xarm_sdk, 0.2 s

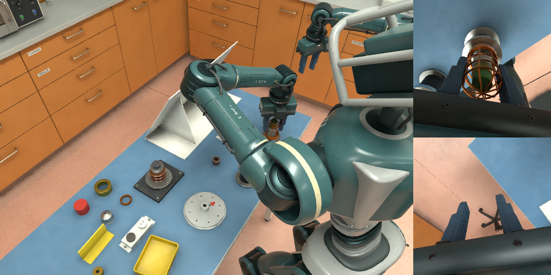R 500 -261 202, 1 0 -100, 0 100 0, 41. L 364 -19 115, 0 0 -100, -39 -92 0, 44. Base. Camera -211 545 868, 61 -32 -72, -47 -88 0
right.set_servo_cartesian([500.1, -260.6, 201.9, -179.8, 0.4, 180.0])
right.set_gripper_position(316)
left.set_servo_cartesian([364.2, -19.4, 115.1, 180.0, -0.3, -23.0])
left.set_gripper_position(342)
base.move(0.0, 0.0, 0.0)

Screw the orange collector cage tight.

right.set_servo_cartesian([500.2, -260.4, 201.8, -179.8, 0.4, 180.0])
left.set_servo_cartesian([364.3, -19.5, 115.3, 180.5, -0.2, -48.6])
left.set_gripper_position(266)
base.move(0.1, 0.2, 0.0)
